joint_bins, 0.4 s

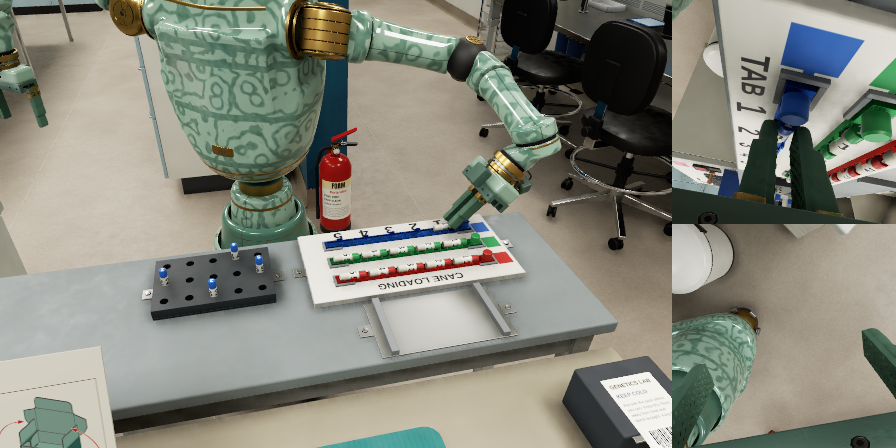R joints 14 124 -26 130 -91 64 -171, 319 -430 966, 0 0 -100, 0 -100 0, 110. L joints 118 126 -116 89 150 -97 -66, 229 575 890, 38 -54 -75, 82 58 0, 11. Torso joints 291. Base. Camera 1077 692 1457, -75 -32 -57, -39 92 0

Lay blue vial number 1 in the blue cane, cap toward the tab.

128 128 128 128 128 128 128 255 133 129 125 128 125 128 129 0 128 128 128 128
